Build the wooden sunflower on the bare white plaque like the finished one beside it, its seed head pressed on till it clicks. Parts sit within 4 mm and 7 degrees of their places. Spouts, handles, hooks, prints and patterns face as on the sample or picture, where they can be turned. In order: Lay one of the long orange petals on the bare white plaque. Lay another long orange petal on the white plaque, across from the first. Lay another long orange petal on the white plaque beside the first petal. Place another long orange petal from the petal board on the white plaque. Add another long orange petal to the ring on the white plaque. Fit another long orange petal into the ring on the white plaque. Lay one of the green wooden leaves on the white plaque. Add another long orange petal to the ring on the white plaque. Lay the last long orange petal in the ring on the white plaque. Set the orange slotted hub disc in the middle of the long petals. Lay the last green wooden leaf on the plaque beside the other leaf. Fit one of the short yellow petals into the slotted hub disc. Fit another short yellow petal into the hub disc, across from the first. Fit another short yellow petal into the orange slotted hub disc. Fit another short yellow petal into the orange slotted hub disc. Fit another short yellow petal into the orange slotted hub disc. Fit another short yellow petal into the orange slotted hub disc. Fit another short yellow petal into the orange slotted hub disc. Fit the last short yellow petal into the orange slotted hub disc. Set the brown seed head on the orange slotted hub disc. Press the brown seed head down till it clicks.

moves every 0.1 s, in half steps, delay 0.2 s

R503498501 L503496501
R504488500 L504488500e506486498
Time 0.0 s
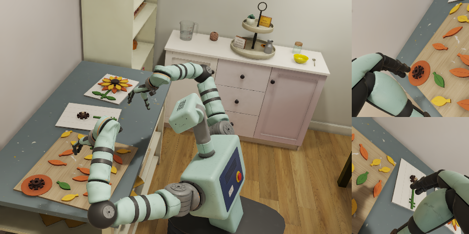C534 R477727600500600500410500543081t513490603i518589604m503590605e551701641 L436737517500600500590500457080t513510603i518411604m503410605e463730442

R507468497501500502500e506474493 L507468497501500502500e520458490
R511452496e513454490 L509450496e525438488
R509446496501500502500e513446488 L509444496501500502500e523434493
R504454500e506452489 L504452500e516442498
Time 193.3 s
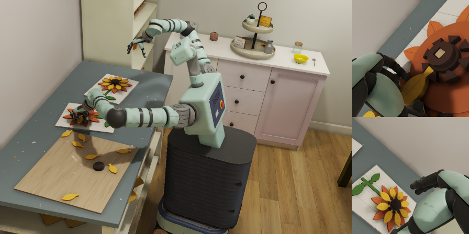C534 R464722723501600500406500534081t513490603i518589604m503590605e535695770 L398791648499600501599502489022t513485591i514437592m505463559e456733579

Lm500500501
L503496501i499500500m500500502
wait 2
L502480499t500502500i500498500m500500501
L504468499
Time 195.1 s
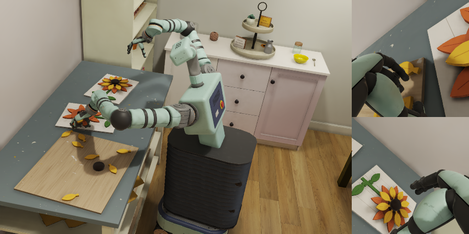C534 R464722723501600500406500534081t513490603i518589604m503590605e535695770 L405788624498600500591502542024t513486591i513435592m505463562e463728569

L511506474500482500500
L507504484500490500500
L503500492499494498500
hold
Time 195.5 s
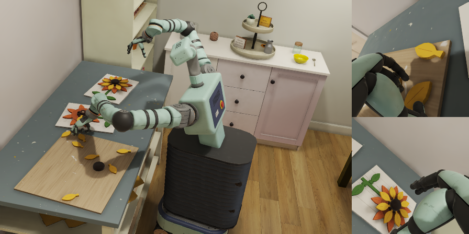C534 R464722723501600500406500534081t513490603i518589604m503590605e535695770 L407790616499600500582501558024t513486591i513435592m505463562e465728567

hold
L505506502499502503500
L506514504
L504514505
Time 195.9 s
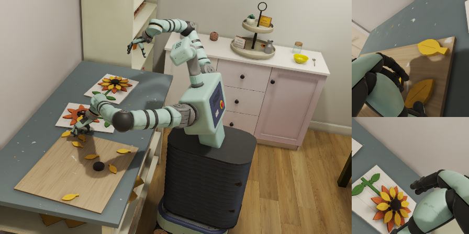C534 R464722723501600500406500534081t513490603i518589604m503590605e535695770 L407791616499600499581501559024t513486591i513435592m505463562e464728567

L503510503
L503508501
L502504499
hold
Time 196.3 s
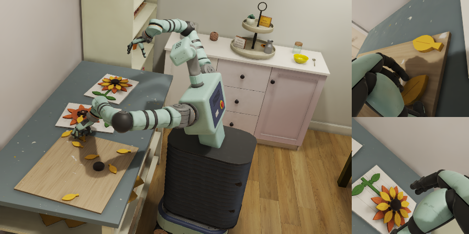C534 R464722723501600500406500534081t513490603i518589604m503590605e535695770 L407794616498600499581502558024t513486591i513435592m505463562e464730568

hold
Lt500497500i500503500
Lt501495500i501505500
hold
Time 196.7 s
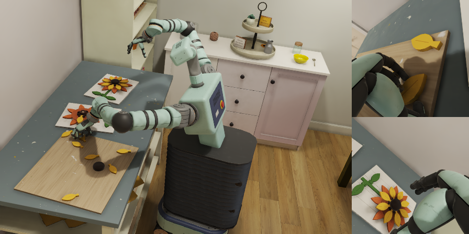C534 R464722723501600500406500534081t513490603i518589604m503590605e535695770 L407795616498600499581502558023t513485590i513436592m505463562e464730568

Li501505500
Li500505500
Lt500502500i500501500
Lt500499499i500502499m500500498
Lm500500497
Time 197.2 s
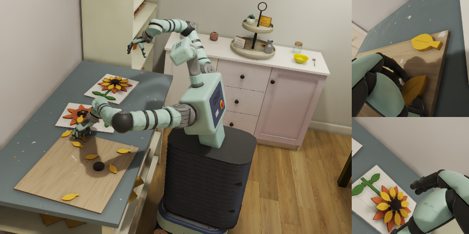C534 R464722723501600500406500534081t513490603i518589604m503590605e535695770 L407795616498600499581502558018t514483590i514441591m505463561e464730567

L503498501t500496499i500504499
Lm500500497
Lt500497500
Lm500500497
hold
L502496499
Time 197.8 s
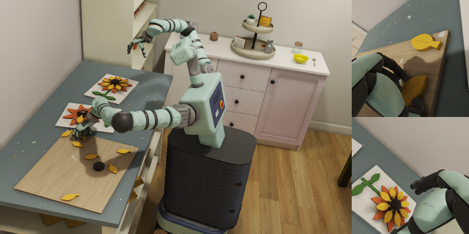C534 R464722723501600500406500534081t513490603i518589604m503590605e535695770 L407795616498600499581502558017t514481590i514441591m505463557e464730568

L502480499i501505499m500500498
L501466504
L502468514500504500500
L500474528500510500500
L498480548500516500500
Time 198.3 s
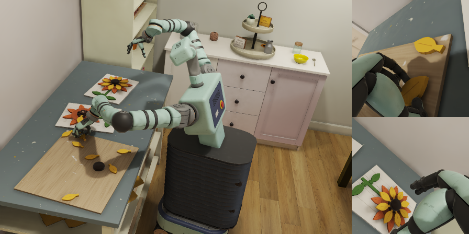C534 R464722723501600500406500534081t513490603i518589604m503590605e535695770 L407790618498600499582502557017t514481591i514441592m505463555e464728568

L495482567500522500500
L492484581500526500500
L493484589500528500500
L492484594500530500500
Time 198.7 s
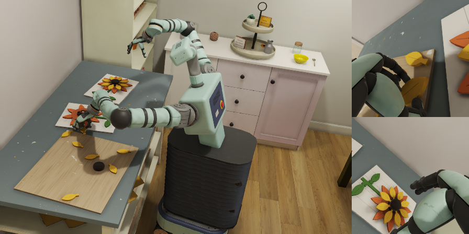C534 R464722723501600500406500534081t513490603i518589604m503590605e535695770 L406787629499600499589501546016t514481591i514441592m505463555e460728575

L492486594501530502500
L494490591501530502500
L494494591502530499500
L492496592502530499500
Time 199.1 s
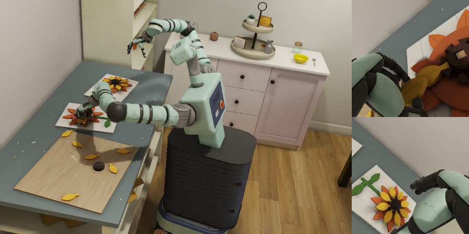C534 R464722723501600500406500534081t513490603i518589604m503590605e535695770 L404785652499600499598501522016t514481591i514441592m505463555e454728588

L493496589501530502500
L495498578501526502500
L495500562503520501500
L497504542503514501500
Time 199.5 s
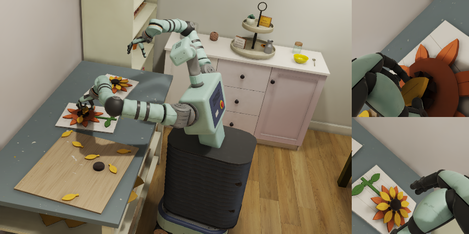C534 R464722723501600500406500534081t513490603i518589604m503590605e535695770 L402785670499600499600501503016t514481591i514441592m505463555e451730601

L500506526501510502500
L500510511
L501514502
L502508499
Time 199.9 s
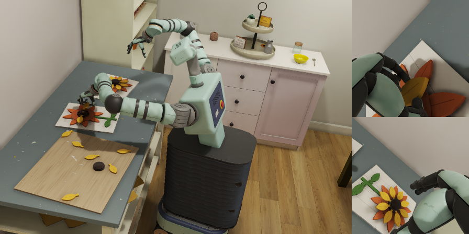C534 R464722723501600500406500534081t513490603i518589604m503590605e535695770 L401786678499600500600501493016t514481591i514441592m505463555e450733606

hold
hold
hold
hold
L501498497
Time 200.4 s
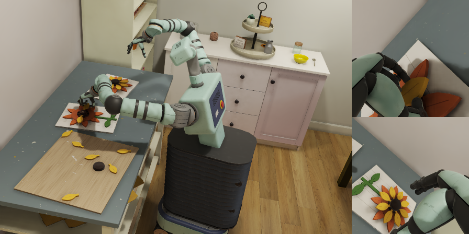C534 R464722723501600500406500534081t513490603i518589604m503590605e535695770 L401788678498600500600502493016t514481591i514441592m505463555e450733606

hold
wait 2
L503496501500490500500
L503494503501480497500
L503496503
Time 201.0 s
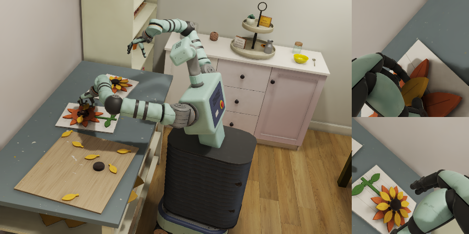C534 R464722723501600500406500534081t513490603i518589604m503590605e535695770 L401788678498600500600502494016t514481591i514441592m505463555e450733607

L503498501500496500500
L500500500
L500500500
L499502498
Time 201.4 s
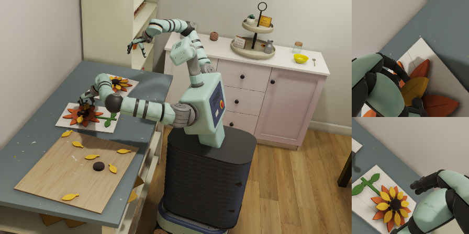C534 R464722723501600500406500534081t513490603i518589604m503590605e535695770 L401788679499600500600501502016t514481591i514441592m505463555e450733609

L497504499
L499504498
L502504499
L504504499
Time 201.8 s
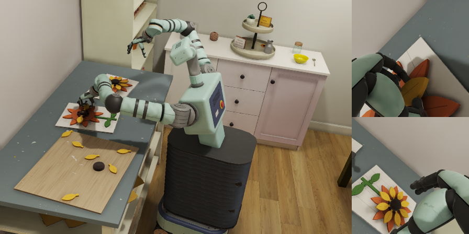C534 R464722723501600500406500534081t513490603i518589604m503590605e535695770 L400790679499600500600501502016t514481591i514441592m505463555e450734609

L504502499
hold
hold
Lt500498499i500503499
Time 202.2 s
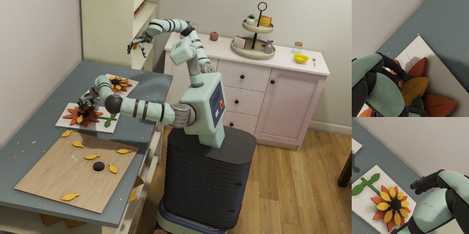C534 R464722723501600500406500534081t513490603i518589604m503590605e535695770 L400791679499600500600501502016t514481591i514441592m505463555e450735609

Lt500499500i500501500
Lt500501500i500499500
Lt500502500i500499500
Lt500503500i500498500
Lt500503500i500498500
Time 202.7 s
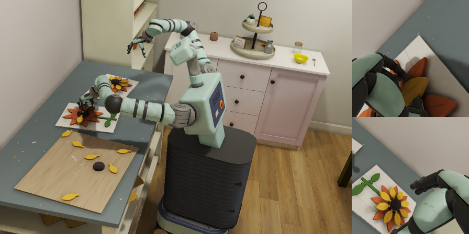C534 R464722723501600500406500534081t513490603i518589604m503590605e535695770 L400791679499600500600501502018t514482591i514440592m505463555e450735609

L503496497i500498500
Li500498500m500500503
L502496499m500500505
Lm500500505
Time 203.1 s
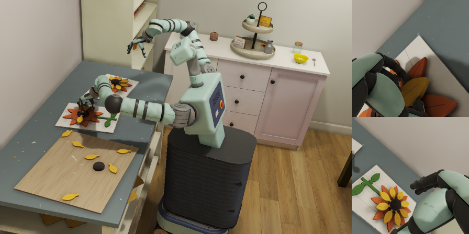C534 R464722723501600500406500534081t513490603i518589604m503590605e535695770 L400791679499600500600501502022t514485591i514438592m505463555e450734609

Lt500499500m500500504
Lm500500503
L504496499
hold
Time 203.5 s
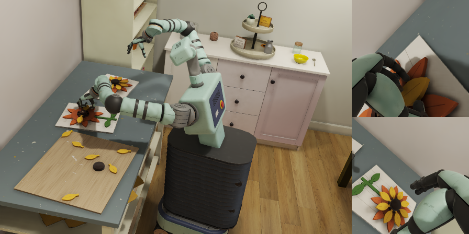C534 R464722723501600500406500534081t513490603i518589604m503590605e535695770 L400791679499600500600501502022t514485591i514437592m505463561e450734609

hold
hold
L502482499t499502500i499498500
L503468497500498500500
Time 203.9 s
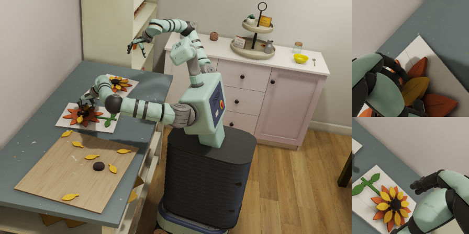C534 R464722723501600500406500534081t513490603i518589604m503590605e535695770 L401791679499600500600501502022t514485591i514437592m505463562e450734609

L503466486500494500500
L504472473500490500500
L505486453500484500500
L505494438500476500500
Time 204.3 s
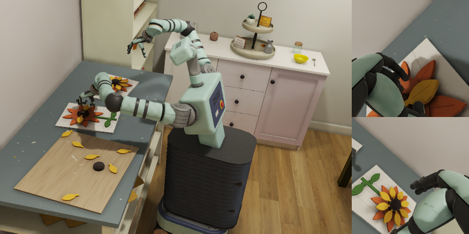C534 R464722723501600500406500534081t513490603i518589604m503590605e535695770 L401785675499600500600501508025t513486591i513435592m505463562e451730607

L504496425500470500500
L505498416498468501500
L505500412498466501500
L505504412500466500500
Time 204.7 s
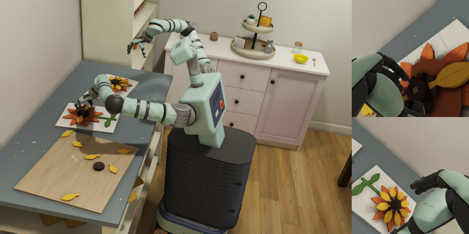C534 R464722723501600500406500534081t513490603i518589604m503590605e535695770 L401785657499600500595501530025t513486591i513435592m505463562e452728597

L505506412499466498500
L505506412497466499500
L506504413498466501500
L506504413500466500500
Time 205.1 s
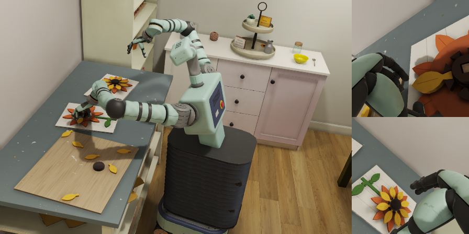C534 R464722723501600500406500534081t513490603i518589604m503590605e535695770 L402787638499600500584501554025t513487591i513435592m505463562e455727586

L506504413499466498500
L506504413499466498500
L506504413498466501500
L507504415498468501500
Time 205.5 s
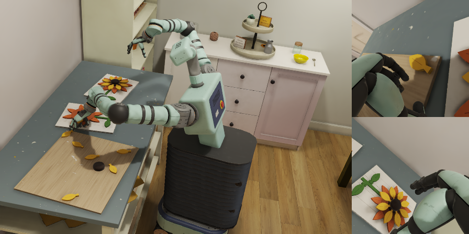C534 R464722723501600500406500534081t513490603i518589604m503590605e535695770 L403788621499600500570501572025t513487591i513435592m505463562e460726576

L506502429500472500500
L505502442500478500500
L505504459497484499500
L503506475497490499500
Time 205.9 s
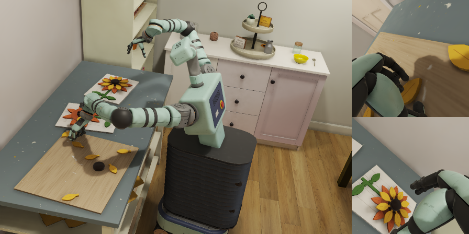C534 R464722723501600500406500534081t513490603i518589604m503590605e535695770 L404789605499600500553501585025t513487591i513435592m505463562e464726569

L502502488500494500500
hold
hold
hold
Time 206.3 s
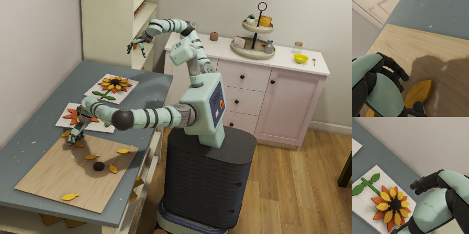C534 R464722723501600500406500534081t513490603i518589604m503590605e535695770 L404791601499600499548501588025t513487591i513435592m505463562e464727568

hold
L501496504
hold
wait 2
L505504502
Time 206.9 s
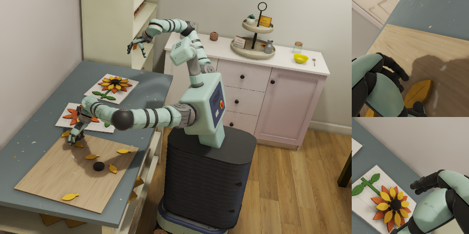C534 R464722723501600500406500534081t513490603i518589604m503590605e535695770 L404791602499600499549501587025t513487591i513435592m505463562e464727568

L507514501498502501500
L506516500
L504512500
L503506501
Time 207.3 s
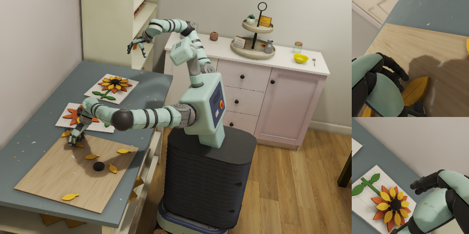C534 R464722723501600500406500534081t513490603i518589604m503590605e535695770 L405794602499600499549502587025t513487591i513435592m505463562e464728568

L503502501
Lt501497500i501503500
L502500499t501495500i501505500
hold
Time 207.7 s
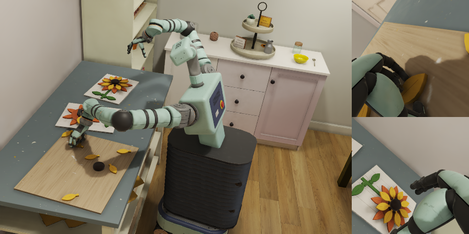C534 R464722723500600500406500534081t513490603i518589604m503590605e535695770 L405795602499600498549502587023t513485591i514436592m505463562e464728568

Li500505500
Li500505500
Lt500502500i500501500
Lt500500499i500501499
Lt500498499i501502499m500500497
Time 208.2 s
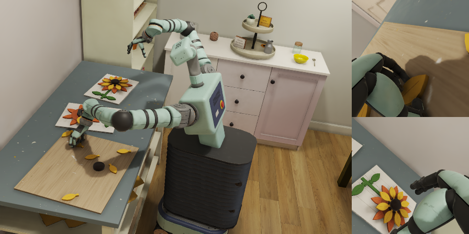C534 R464722723501600500406500534081t513490603i518589604m503590605e535695770 L405795602499600499549502587018t514483590i514441591m505463562e464728568

Lt500498500
Lt500497500i500504500
Lm500500497
Lt500497500
Lm500500497
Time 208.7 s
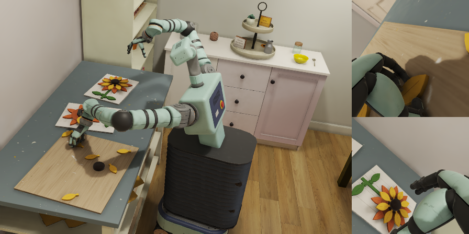C534 R464722723501600500406500534081t513490603i518589604m503590605e535695770 L405795602499600499549502587017t514482590i514441591m505463559e464728568

L502496499
L502480499
L501464502t500498499m500499498
L500466515500502500500t500499499i500503499m500499500
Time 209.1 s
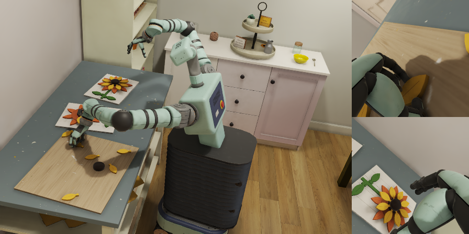C534 R464722723501600500406500534081t513490603i518589604m503590605e535695770 L405794602499600498549502587017t514482591i514441592m505463556e464728568

L497476529500504500500m500500501
L492484551500506500500
L489486569500508500500
L486486583500512500500
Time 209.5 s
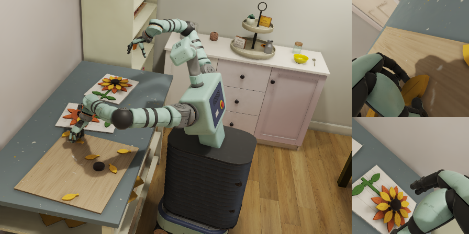C534 R464722723501600500406500534081t513490603i518589604m503590605e535695770 L403788608499600499552501586017t514482590i514441592m505463556e462726572

L485486592501514502500
L485486597501512502500
L484486595500512500500m500500501e472516576
L484488595500514500500t500498500i501504499e478514578
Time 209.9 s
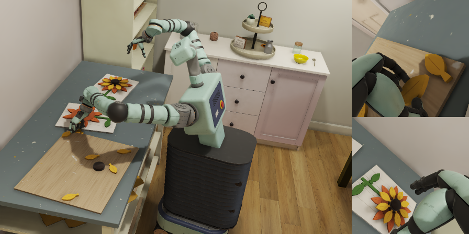C534 R464722723501600500406500534081t513490603i518589604m503590605e535695770 L399786628499600499559501581017t514482590i514441592m505463556e455726586

L486490594503514501500m500500499e484498584
L484490595501514502500t500497499i501505498
L484492595501514502500
L483496593501514502500m500500499
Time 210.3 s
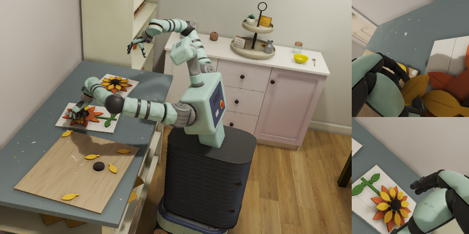C534 R464722723501600500406500534081t513490603i518589604m503590605e535695770 L396785646500600499566501575017t514482591i514441592m505463556e452726604

L483496591501512502500
L486498579501510502500
L490500562501510502500
L493504542
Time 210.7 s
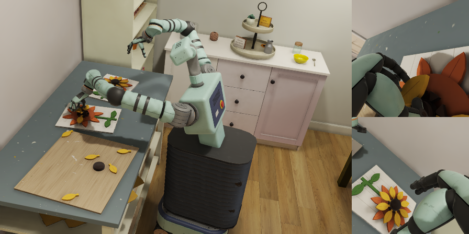C534 R464722723501600500406500534081t513490603i518589604m503590605e535695770 L392784667499600499573501568016t514481591i514441591m505463555e452730624

L497508525503504501500
L500512511t500498499i500504499
L501512502t500499499i500503499
L501506497m500500501
